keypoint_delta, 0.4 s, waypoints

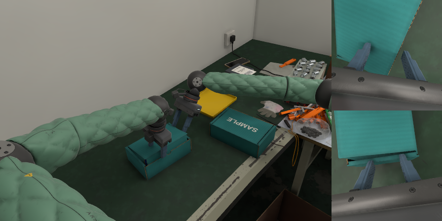R -15 724 868, -44 83 -36, -65 -2 76, 51. L -106 705 723, -11 99 12, 65 16 -74, 64. Base. Camera 1557, -6 59 81, 99 10 0

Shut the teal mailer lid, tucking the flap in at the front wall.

R498504500506501496500502503 L496515504524489473529516468 B500500500
